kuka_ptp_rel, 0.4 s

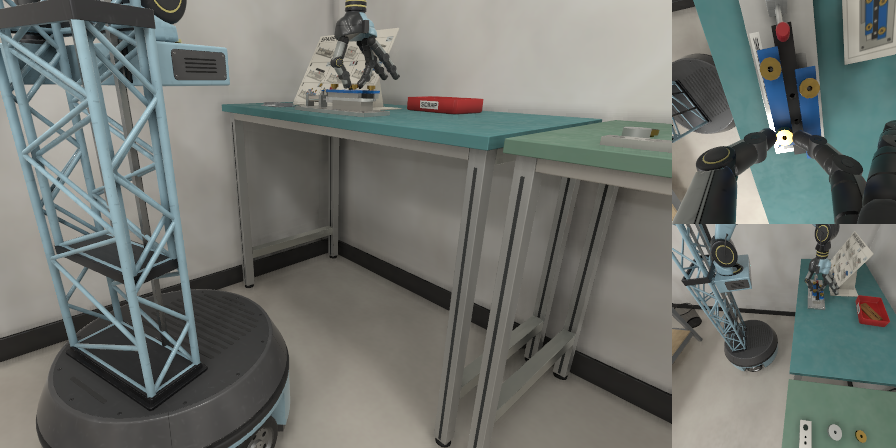R joints -10 29 -41 119 29 42 -18, 561 -225 949, 0 1 -100, 85 -53 0, 21, tips 0 -22 176, 30 125 157, 0 22 179, -30 127 155. Torso joints 480. Base. Camera -510 -825 951, 80 49 -35, 53 -85 1

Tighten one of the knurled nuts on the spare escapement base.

PTP_REL {A1 -7.86, A2 4.14, A3 -10.46, A4 0.17, A5 8.15, A6 3.23, A7 35.32}
GRIP(3.7)
SET_thumb({thumb_x 0.0, thumb_y 4.8, thumb_z -1.6})
SET_middle({middle_x 0.0, middle_y -9.9, middle_z -3.4})
